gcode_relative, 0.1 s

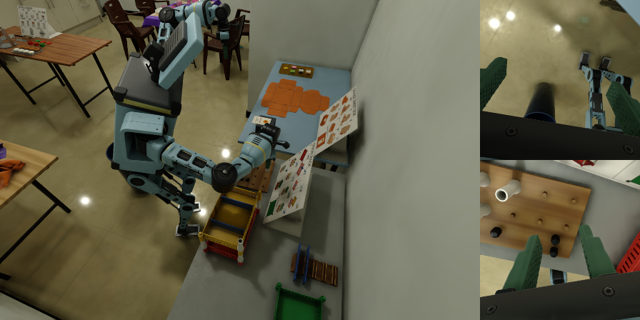R 559 -209 189, 0 0 -100, 5 -100 0, 42. L 412 434 483, 0 0 -100, 0 -100 0, 110. Base. Camera 334 -939 1070, 8 65 -75, 99 -12 0

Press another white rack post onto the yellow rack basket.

T1 G91 G1 X7.9 Y18.2 Z-10.2 A0.0 B0.1 C1.3 S41.6
